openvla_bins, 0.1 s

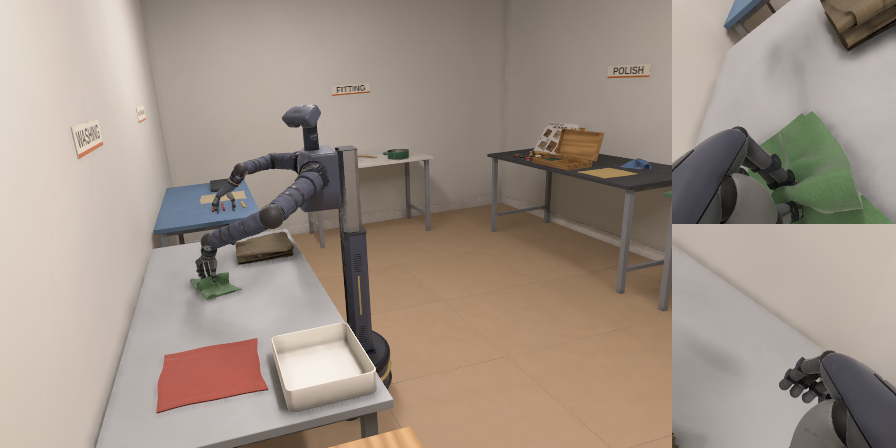R -572 -73 2516, 8 95 29, -98 12 -13, 65, tips 15 7 124, 21 87 125, 4 87 125, -13 87 121, -28 90 109. L -535 233 2103, 7 96 29, 53 21 -82, 5, tips 16 -30 125, 23 -51 126, 7 -50 126, -13 -48 121, -28 -49 109. Base. Camera 835, -8 -95 -29

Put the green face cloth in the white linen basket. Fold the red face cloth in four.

128 128 128 128 128 128 173 128 128 128 128 128 128 128 128 128 128 128 128 128 128 128 127 123 126 128 128 128 0 128 128 128 128 128 128 128 128 128 128 128 128 128 128 128 128 128 128
